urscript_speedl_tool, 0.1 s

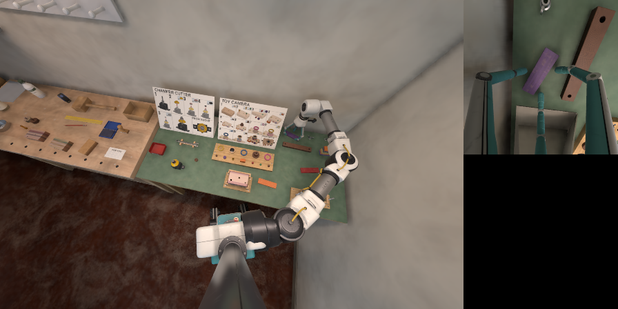R 434 974 596, 0 100 0, -54 -1 -84, 70, tips 0 -41 199, 37 21 200, -36 21 199. Base. Head -8 66. Camera 1862, -1 91 41, 100 1 0

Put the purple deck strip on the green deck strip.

speedl(in_tool([0.019, 0.007, 0.020, 0.11, 0.02, 0.09]), a=5)
rq_move(157)
set_thumb([0.000, 0.027, 0.000])
set_index([-0.027, -0.009, -0.010])
set_middle([0.027, -0.009, 0.000])
set_base([0.000, 0.000, 0.00])
set_head([0.00, 0.00])
